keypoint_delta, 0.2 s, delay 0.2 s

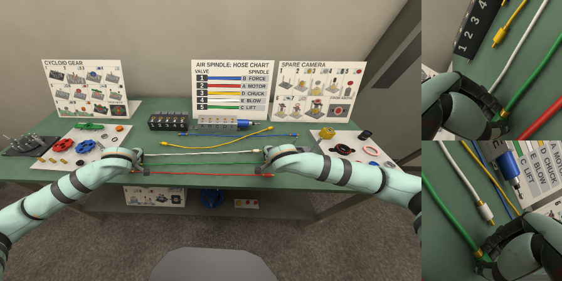R 241 502 340, 26 96 6, -2 -6 100, 10, tips 13 26 105, 19 48 106, 4 48 106. L -306 502 330, -27 96 4, 2 5 -100, 10, tips 13 -26 104, 18 -48 106, 3 -49 105. Base. Camera 516, 0 74 67, 100 1 0

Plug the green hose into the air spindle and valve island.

R517487508464506496466509476t502515495i498491497m500494497 L483488507534505498534508478t502484495i499511496m501505498 B500500500
